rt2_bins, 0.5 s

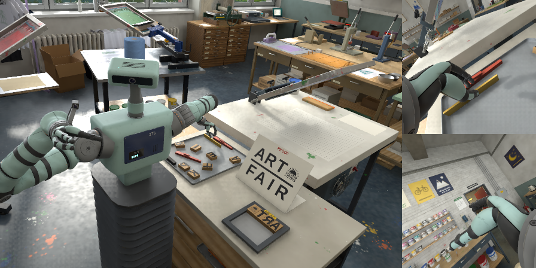R 393 -346 678, 87 48 3, 44 -82 35, 81, tips 13 -10 103, 18 89 104, 3 90 105. L -245 693 65, 35 7 -93, -8 -99 -11, 17, tips 13 -25 104, 18 -54 105, 3 -54 105. Base. Camera 1043 -560 1083, -65 58 -49, 63 77 9

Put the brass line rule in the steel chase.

0 128 128 128 128 128 128 0 128 128 128 128 128 128 128 128 128 118 139 122 124 125 141 202 128 128 128 128 128 128 128 128 128 128 128 128
